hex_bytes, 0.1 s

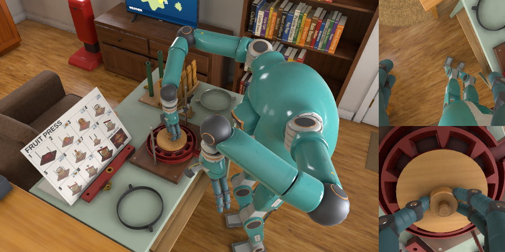R -77 1042 972, 2 100 -4, 51 -4 -86, 30, tips 0 -23 145, 12 22 146, -12 25 147. L 60 761 506, -1 100 1, -47 -1 88, 126, tips 0 75 145, 12 -74 147, -12 -74 147. Base. Camera 1129, 0 71 70, 100 0 0

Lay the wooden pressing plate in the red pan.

801800804800800800E16800800800800800800800800800800800800800800800000800800800800800800800800800800800800
